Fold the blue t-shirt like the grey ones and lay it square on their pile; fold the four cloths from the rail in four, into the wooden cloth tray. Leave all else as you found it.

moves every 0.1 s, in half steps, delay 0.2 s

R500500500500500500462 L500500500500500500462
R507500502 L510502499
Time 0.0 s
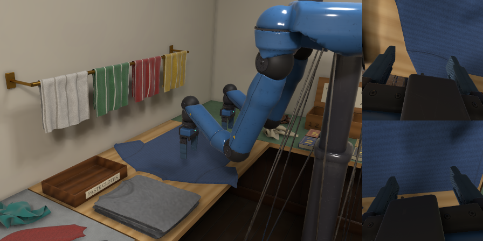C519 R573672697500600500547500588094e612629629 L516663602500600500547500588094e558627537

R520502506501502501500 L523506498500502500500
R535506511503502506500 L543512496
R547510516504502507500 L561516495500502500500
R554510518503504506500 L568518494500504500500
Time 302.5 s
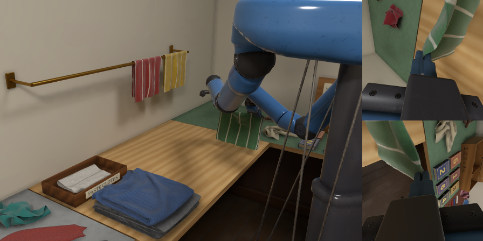C519 R605637659537574557540433562002e631616565 L566636683536574557460567438003e551591570

R477550461 L477550461496500504500
R476548459497500503500 L475548458
R476548459497500503500 L475550461496500501500
R476548462497500503500 L476548462
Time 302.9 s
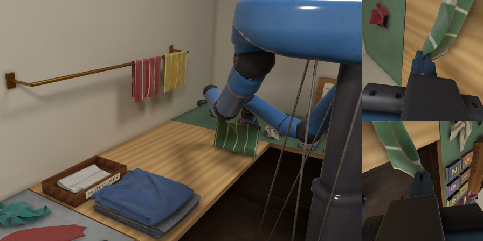C519 R600649652535576554541435564002e631618561 L562649676535576555458565436003e550597566

R476548462 L476548462499500501500
R475548461497500503500 L476548462499500501500
R475548461 L475548461497500503500
R475546461 L476546459
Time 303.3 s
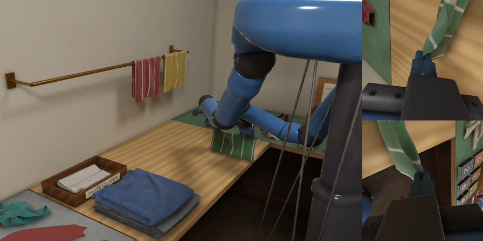C519 R595660643534577553542437565002e631620556 L556660668534577553458563435003e548604559

R475546458497500503500 L475546458499500501500
R475544458 L475544458499500501500
R475544458 L475544458
R473542456497498500500 L473544456499500501500
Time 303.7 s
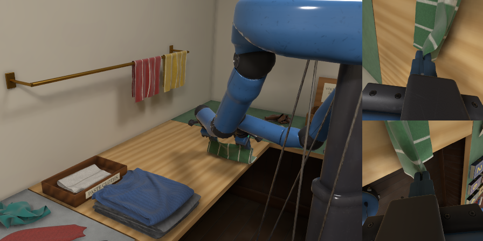C519 R589670634533579552543438566002e631621553 L551670659533579552457562434003e546610552

R472542455 L473542456
R472540455499500501500 L472540455499500501500
R472536452 L472538452497500500500
R472532449499500501500 L472534449
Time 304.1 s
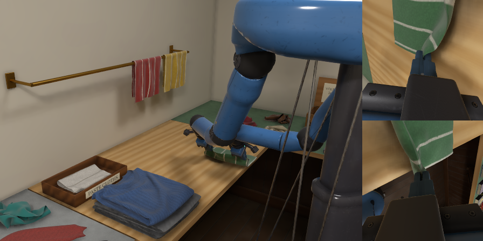C519 R583680625533579551543439567002e629621550 L545679650533579552457561434003e545615544

R474530448 L474530448
R472524447499500501500 L472524447
R470516446 L472516447
R475508455 L476508457
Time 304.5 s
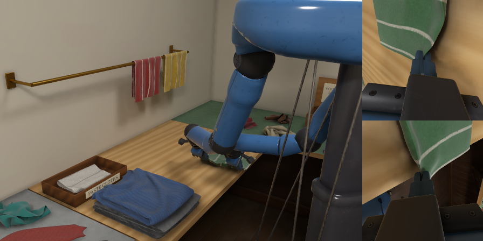C519 R577687613533580551543439567002e626621547 L539687638533580551457560433003e544619536

R483504467 L481504468
R491502484 L491502484
R499500496 L497500494499500501500
hold
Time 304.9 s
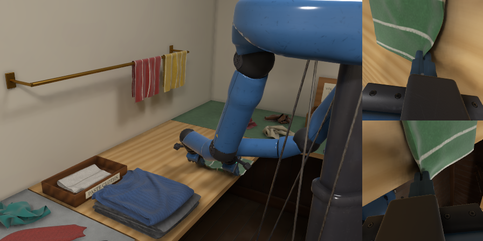C519 R572689605532580551543440567002e623620544 L534689630533580551457561433003e544623528

hold
hold
hold
R497500497500502500500 L501500499500502500500
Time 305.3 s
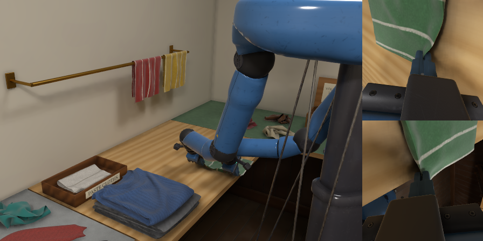C519 R572689605532580551543440567002e623620544 L534689629532580551457560433003e544623528

R496500493500506500500 L502500496500506500500
R495498486500508500500 L502502496500508500500
R492498483500508500500 L502502496500510500500
R494500484500508500500 L503500494500508500500
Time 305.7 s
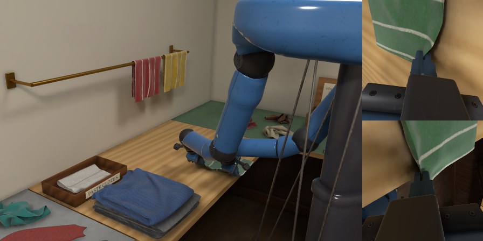C519 R571689604534580550545440566002e622620544 L534689629534580550455560434003e544623528

R495500488499506501500 L503500494500506500500
R497500494499504501500 L500500497
hold
hold
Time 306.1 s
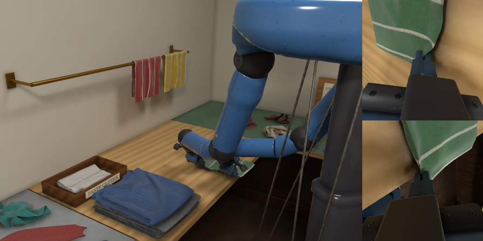C519 R570689601536580548549440564002e620619544 L534689628537580548451560437003e543623528

hold
R500500500500500500513 L500500500500500500512
hold
hold
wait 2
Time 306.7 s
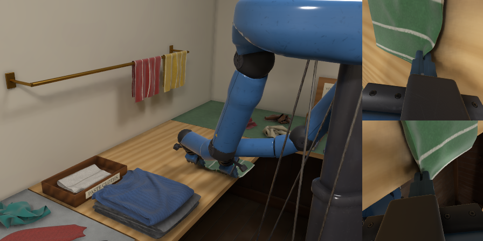C519 R570689601537580548549440563002e619618544 L534689628537580548452560437003e543623529

hold
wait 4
R493484490 L495484491
R487470480500498500500 L487470482
R487462480500492500500 L484462474500494500500
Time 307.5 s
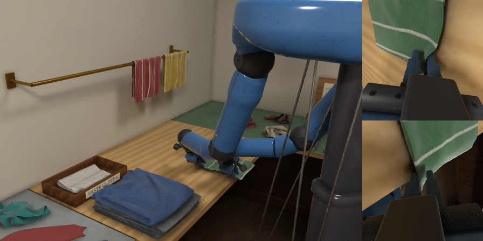C519 R570689601536580548549440563015e619618544 L534689628537580548451560437015e543622529

R491458487500486500500 L486458473499486501500
R504460502497478500500 L491460473496476501500
R516464515496470501500 L497464476496470501500
R527468524496466501500 L504468475496468501500
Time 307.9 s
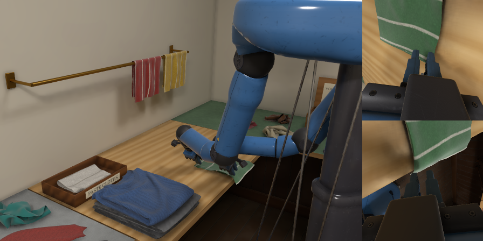C519 R567681597533580549545440566015e622620541 L531681623534580549454560434015e545625522

R531470528496466501500 L509470475496466501500
R537474531496466501500 L512474475496466501500
R538480533496466501500 L515480475496466501500
R538486533496466501500 L519486477494466500500
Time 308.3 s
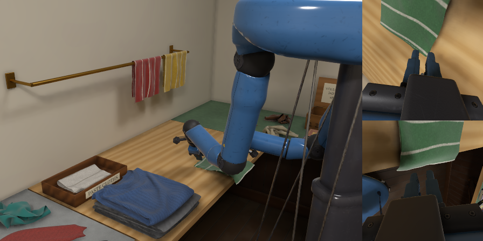C519 R572674601520583553528443578015e634625539 L531674618520582553472557423015e550628512

R537490531497466500500 L524490478496466501500
R534496531501468501500 L528496483500466503500
R531500531507468502500 L530500486506466503500
R530500532511468503500 L533500486510468502500
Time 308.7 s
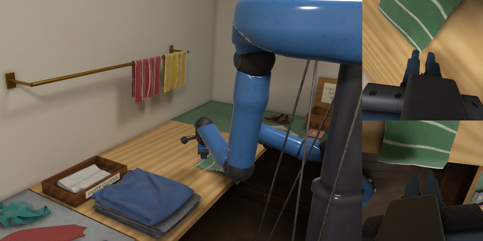C519 R581670609505584553507446584015e646628536 L535670612505584554493554416015e555629504

R528500534511468503500 L537502485511468503500
R528502534511468503500 L543504485511468503500
R528504534511468503500 L547504483513468502500
R530506532511468503500 L549504482513468502500
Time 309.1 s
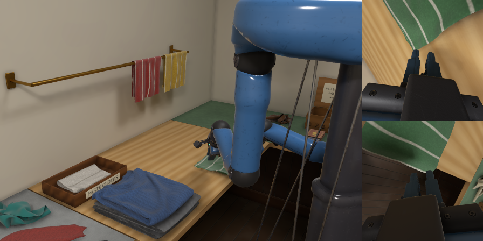C519 R588670616489581558487441580015e655629531 L543670609488581558512559420015e557630496

R528506531513468502500 L550506484511468500500
R524508529513466502500 L549508485510468502500
R520508528511466503500 L549510485511466503500
R519512523511468506500 L547514486510466505500
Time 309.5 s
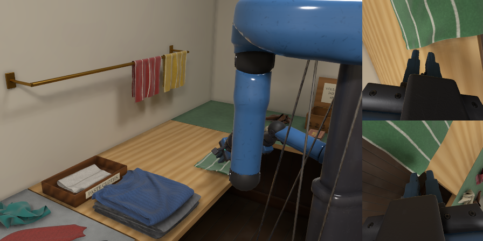C519 R594672623473576560470435569015e661630527 L553671605473575560530566431015e556629491

R518518519511468509500 L549518488508468506500
R515524519511468509500 L550524489508468509500
R515530519510468507500 L551530491508468509500
R512534516508468509500 L553536492510468507500
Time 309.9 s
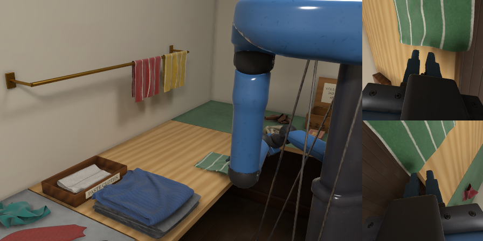C519 R598675628455569556457428554015e662629524 L564674602455569557542573446015e557630496

R509536513508468509500 L554538494510470507500
R508530512508474506500 L544532495507474507500
R505522506507482505500 L531522496504482504500
R501510501 L516512496501490501500
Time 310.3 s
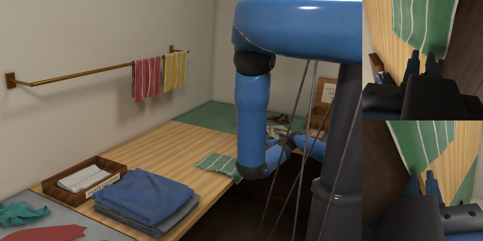C519 R601682632437562548451421538015e660630529 L576682600437561549548579462015e566628509

R501502499501498501500
R499498499
hold
hold
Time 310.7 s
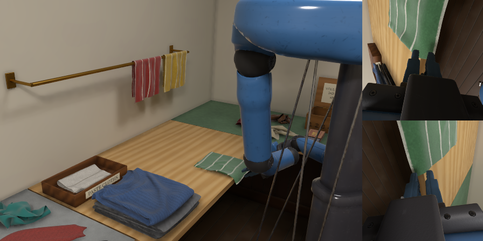C519 R602685633432559544451419532015e659629532 L580685599431558544549581469015e572626515

hold
L501500501
R500500500
L500500500
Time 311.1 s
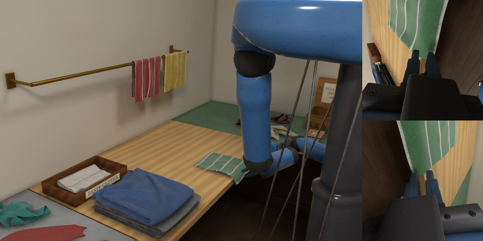C519 R602685633432559544451419532015e659629532 L580685599432558544549581468015e572626515

hold
hold
R497504500500500500540 L497504500500500500540
R494510500500500500540 L493508498500500500540
R492516500500498503540 L490514498501502501540
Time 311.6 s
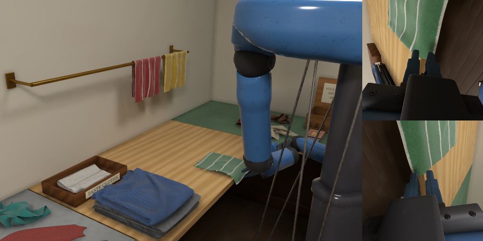C519 R602685633432559544451419532015e659629532 L580685599432559544549581468015e572626515

R490518501500500503540 L487516498501502501540
R490518504501500501540 L486518502501500501540
R488518505500500500534 L487518507500500500536
R486516508500500500500 L487516509500500500500
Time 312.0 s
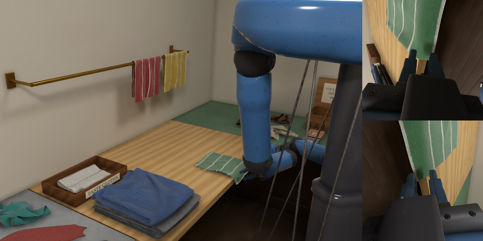C519 R600688633431558544452418532032e659629534 L578688599432558544548582468031e571627514

R484514509 L484514509
R483514511 L483512511
R481510512 L483510511
R480506513 L480508513
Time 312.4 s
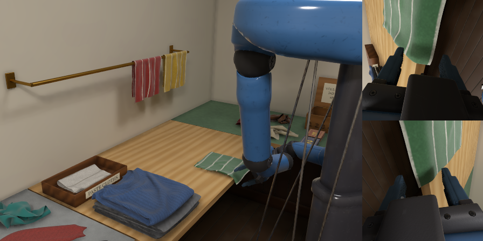C519 R597692635431557544452418531066e657629537 L575692601431557544548582469067e571626516

R477506513 L478506515
R481504512 L482504513
R488500508 L488500508
R497490503 L496488501
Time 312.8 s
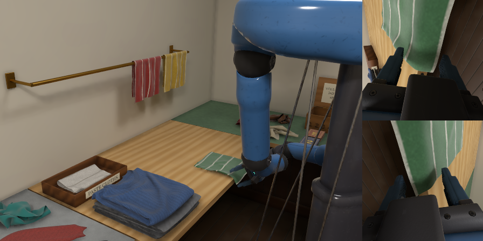C519 R592694638431557544452418531066e655628542 L570694604431558544548582469067e571626518

R501480499 L500478497
R504474496 L504474496
R504474496 L504476496
R504482496 L504482496
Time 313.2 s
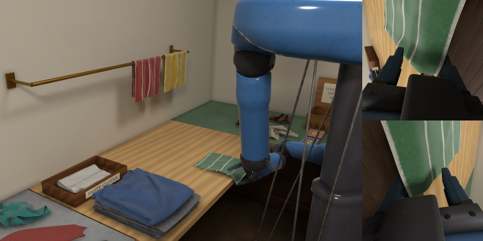C519 R591692639431558544452418531066e655628543 L569692605431558545548582469067e570626517

R506488497 L506488497
hold
hold
hold
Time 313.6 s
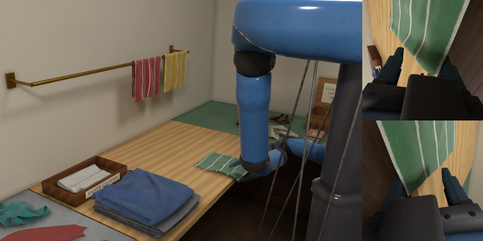C519 R592688638431558544452418531066e656629540 L570688604431558545548582469067e569627515

R503500497500500500460 L503502497500500500460
R506504495500500500460 L506504495500500500460
R507506493500500500460 L509504495500500500460
R507504493 L509504495
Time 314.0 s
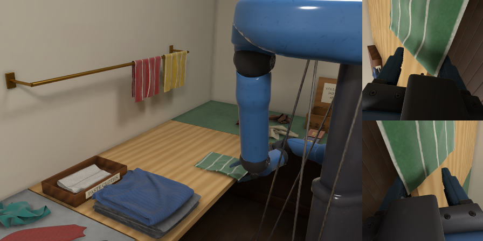C519 R592688638431558544452418531066e656629540 L570688604431558544548582469067e569627515

R509504495500500500460 L509506495500500500460
R509506495500500500460 L509506495500500500462
R507506493500500500465 L507504493
R507504493 L506504495
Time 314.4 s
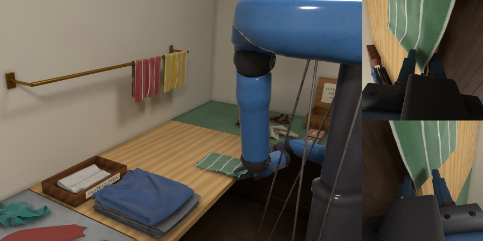C519 R594689637431558544452418531028e657629539 L572689603431557545548582469023e570627515

L504504496
R501502499
hold
hold
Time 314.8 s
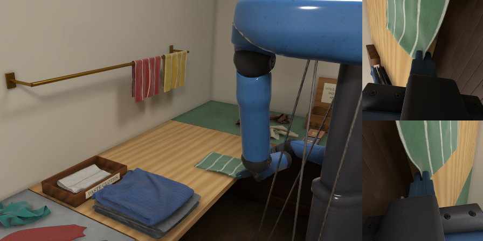C519 R595690636431557544452418531003e657629538 L574690602431557545548582469004e571626515

R500500500500500500500
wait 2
R496488504499500499500 L494486503500500497500
R490474507496500496500 L491472505497498494500
R484456509496500493500 L484456509496498493500
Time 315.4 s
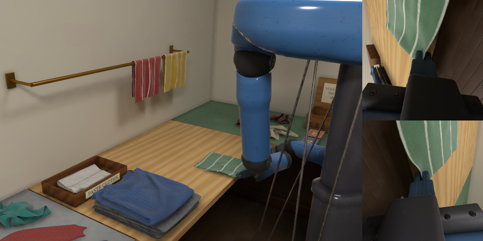C519 R595690636431557544452418531003e657629537 L574690602431557545548582469004e571626515

R481444512495500491500 L480444513496500493500
R480442516495502491500 L477442513495500491500
R477444516495502491500 L475444515493502493500
R475446517495502491500 L474446519495504494500
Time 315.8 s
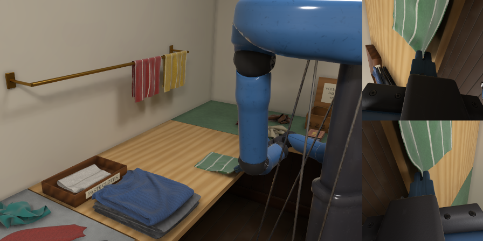C519 R593681638434562542448421534003e656629538 L570681604434562543552578467004e567628513

R472446520495504491500 L471446521496504493500
R471448521495506491500 L469448523495504491500
R471448521495506491500 L467448523493504493500
R475448520493504493500 L468448524493504493500
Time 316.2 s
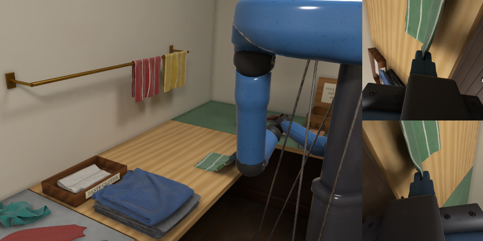C519 R587669642439568541444426538003e653628543 L565669608439568541556573462004e565628512

R481448518493504493500 L469448523496506493500
R485446514495508494500 L471446524496508493500
R491444511495512494500 L474444524496512496500
R494442511497514494500 L474442524496514496500
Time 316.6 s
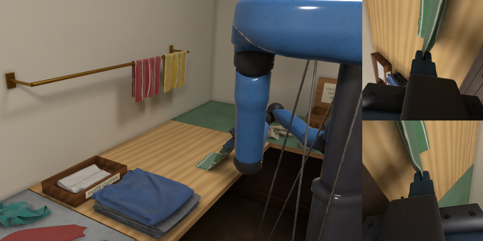C519 R582658646445573540441432543003e649626551 L558658613445573541559568457004e563627515

R495442510496516496500 L472444526496516496500
R495442510496518496500 L473442527497516497500
R497444508496518496500 L479442525497516497500
R498442504497518497500 L485442522497518497500
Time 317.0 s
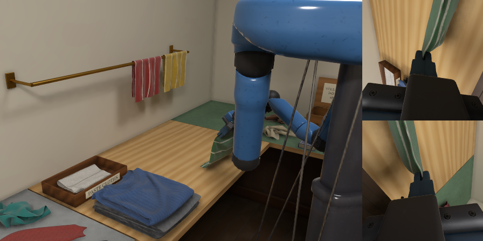C519 R580645648452576544444435552003e645624556 L551645619453577544557564448004e562626520

R501440504497518497500 L491442519497518497500
R506440500499522499500 L498440518500522500500
R510440496503526500500 L504440516501526501500
R517442489506528503500 L506440516504528502500
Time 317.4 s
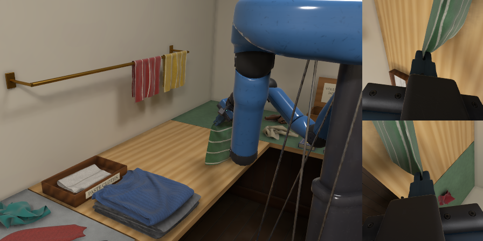C519 R580632650461578548450438561003e640621560 L548632624461578548551562440004e561624526

R523440484506528503500 L508440517506528503500
R531440480504528502500 L508438517506528503500
R533442477504528502500 L509442516504528502500
R529454479503522503500 L508452514503522503500
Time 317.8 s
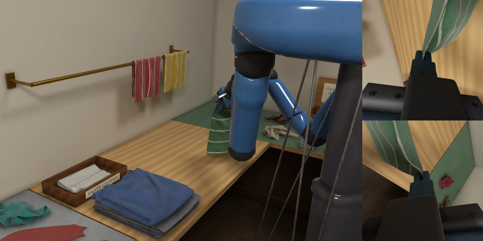C519 R583619648470576558465435567003e638620560 L549619628471576557536564433004e560623531

R523468484501516501500 L507466510503516503500
R512482492 L504482504
hold
L500500500500502500500
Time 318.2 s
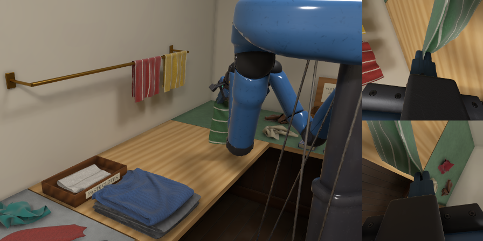C519 R590609643479574564477433571003e636620560 L551608631479574563523567429004e559620536

R500500500
hold
hold
L500498500 B501502502
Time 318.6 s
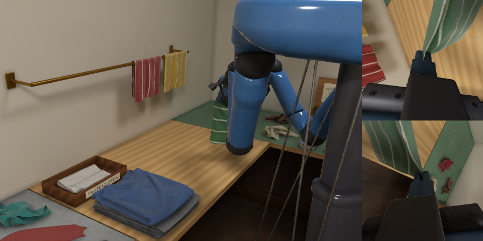C519 R590608643480574564478433571003e636620560 L551608631481574564522567429004e559620536

B504506510
B507511522
B511518534
B515524545
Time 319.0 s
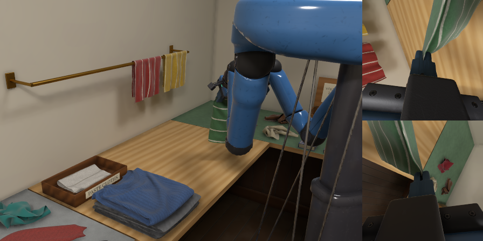C519 R588608643479574563477433571003e634620561 L549607630479574564523567429004e557620536

B518530555
B520534563
B521537569
B522539573
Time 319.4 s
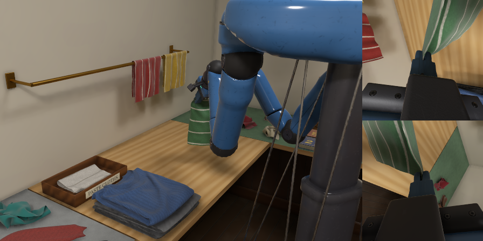C519 R556608641471574560468433567003e613620565 L519608623471574560532567433004e541620531

B523541575
B523541575
B522539573
B521537569
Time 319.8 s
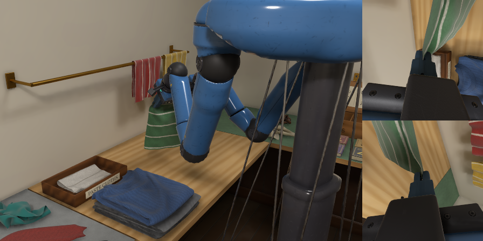C519 R505608628458575552454433559003e578620567 L473608603459574553546567442004e514620517

B519534563
B517529555
B514523545
L507498502500498500500 B511518534
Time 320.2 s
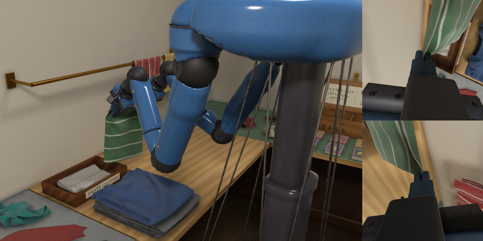C519 R459608605449575542442433547003e544620561 L433608573449575543558567453004e493620499

B507512523
B504505510
L506496503
hold
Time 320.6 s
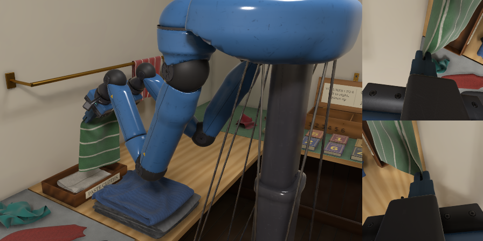C519 R438608589444575536437433541003e528620555 L416608555444575537563567460004e483620488

hold
hold
hold
hold
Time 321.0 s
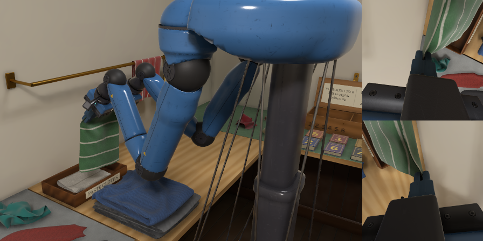C519 R439608590444574536438433541003e527620555 L417608555444575536563567460004e483620488

hold
hold
hold
hold
